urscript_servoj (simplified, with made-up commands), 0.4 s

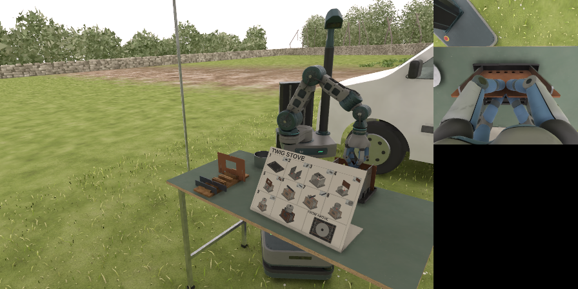R joints 32 -91 19 113 3 48 51, 391 208 906, 2 -3 -100, 99 10 2, 10, tips 0 -15 157, 15 0 157, 0 14 157, -14 0 157. Torso joints 586. Base. Camera 1747 -310 1479, -94 -12 -32, -11 99 -5
servoj([0.5568, -1.5915, 0.3328, 1.9796, 0.0480, 0.8424, 0.8943])
rq_move(239)
set_thumb([0.000, -0.015, 0.157])
set_index([0.015, 0.000, 0.157])
set_middle([0.000, 0.014, 0.157])
set_ring([-0.014, 0.000, 0.157])
set_torso([0.586])
set_base([0.000, 0.000, 0.0000])

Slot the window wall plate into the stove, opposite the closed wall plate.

servoj([0.5440, -1.5775, 0.2388, 1.9478, 0.0567, 0.9678, 0.8824])
rq_move(211)
set_thumb([0.000, -0.023, 0.158])
set_index([0.024, 0.000, 0.157])
set_middle([0.000, 0.023, 0.158])
set_ring([-0.024, 0.000, 0.157])
set_base([0.000, 0.000, 0.0002])
